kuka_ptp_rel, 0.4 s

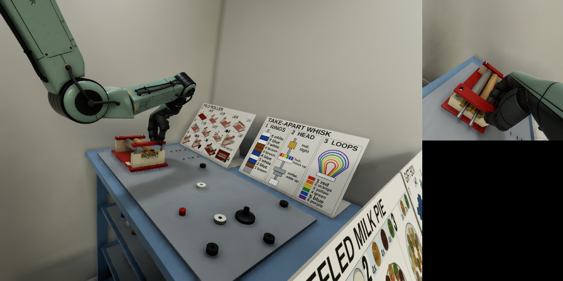R joints -10 18 88 36 -97 -70, 554 205 130, -2 -2 -100, 4 100 -2, 19, tips 19 37 149, 30 75 150, 8 75 150, -14 52 67. Torso joints 840. Base. Camera 123 -541 370, 68 69 -25, 73 -68 13

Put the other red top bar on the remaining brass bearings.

PTP_REL {A1 -0.04, A2 0.16, A3 -3.38, A4 -0.48, A5 1.64, A6 -1.52}
GRIP(3.8)
